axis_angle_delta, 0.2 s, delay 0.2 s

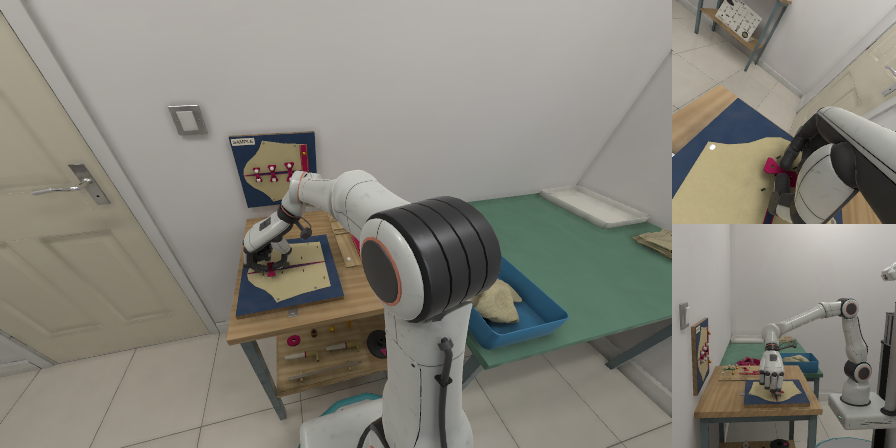R 536 222 23, 2 0 -100, 4 100 0, 0, tips 25 49 154, 27 78 157, 9 62 100, -14 57 89, -30 56 80. Base. Head -14 37. Camera 26 136 553, 78 -19 -60, -24 -97 0

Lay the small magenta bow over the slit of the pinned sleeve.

position: 0.0 0.0 0.2; thumb: 0.0 0.2 -0.1; index: 0.0 -0.3 -0.2; middle: 0.0 0.1 -0.3; ring: 0.0 0.1 -0.4; little: 0.0 0.1 -0.3
base: 0.0 0.0 0.0
